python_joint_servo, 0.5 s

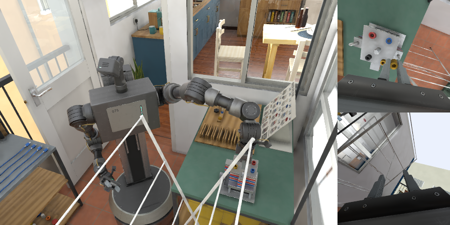R joints -33 -4 0 108 -21 47 116, 345 -174 785, 81 19 55, -31 -67 68, 50. L joints 124 3 133 66 63 48 76, 618 432 994, -1 0 -100, 81 -59 -1, 18. Torso joints 624. Base. Camera 1220 -90 1862, -77 23 -59, 33 94 -6
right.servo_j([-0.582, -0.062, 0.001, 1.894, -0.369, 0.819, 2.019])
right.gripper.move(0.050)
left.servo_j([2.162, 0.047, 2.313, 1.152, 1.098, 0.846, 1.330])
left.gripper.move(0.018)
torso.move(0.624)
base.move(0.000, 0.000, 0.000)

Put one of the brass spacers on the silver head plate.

right.servo_j([-0.582, -0.062, 0.001, 1.893, -0.369, 0.820, 2.019])
left.servo_j([2.121, 0.064, 2.331, 1.067, 1.131, 0.853, 1.402])
left.gripper.move(0.000)
